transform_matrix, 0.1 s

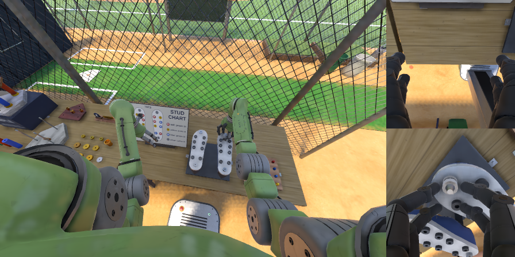R 572 -107 195, -9 10 -99, -73 -69 0, 28, tips 18 -22 147, 18 22 147, -18 22 146, -18 -22 147. L 397 351 286, 0 0 -100, 0 -100 0, 126, tips 18 74 147, 18 -74 147, -18 -74 147, -18 74 147. Base. Camera 104 13 914, 56 10 -83, 18 -98 0
right matrix: 0.680 -0.727 -0.095 0.572 -0.720 -0.686 0.101 -0.107 -0.138 0.000 -0.990 0.195; gripper: 0.028; thumb: 0.018 -0.022 0.147; index: 0.018 0.022 0.147; middle: -0.018 0.022 0.146; ring: -0.018 -0.022 0.147
left matrix: 1.000 -0.001 -0.001 0.397 -0.001 -1.000 0.001 0.351 -0.001 -0.001 -1.000 0.286; gripper: 0.126; thumb: 0.018 0.074 0.147; index: 0.018 -0.074 0.147; middle: -0.018 -0.074 0.147; ring: -0.018 0.074 0.147
base: 0.000 0.000 0.000

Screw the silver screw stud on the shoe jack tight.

right matrix: 0.951 -0.278 -0.134 0.568 -0.276 -0.960 0.038 -0.114 -0.139 0.001 -0.990 0.195; gripper: 0.027; middle: -0.018 0.021 0.147; ring: -0.018 -0.021 0.146
left matrix: 1.000 -0.001 0.000 0.397 -0.001 -1.000 0.002 0.352 0.000 -0.002 -1.000 0.286
